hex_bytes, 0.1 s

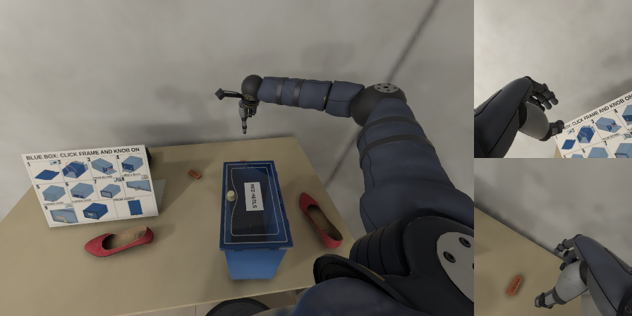R 27 420 627, 0 100 0, -5 0 100, 60, tips 15 -4 124, 15 98 125, 6 43 74, -10 40 66, -21 39 59. L -506 242 243, -14 77 63, 16 64 -75, 30, tips 15 -25 125, 21 -70 125, 4 -69 125, -12 -70 121, -28 -72 109. Base. Head -27 45. Camera 695, 0 71 71, 100 0 0

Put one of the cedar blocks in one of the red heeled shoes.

7FF8008E58008008005FA800800800800800800800800800800800800800800800800800800800800800AFC800800800800800800800800800800800800800800800800800800800800
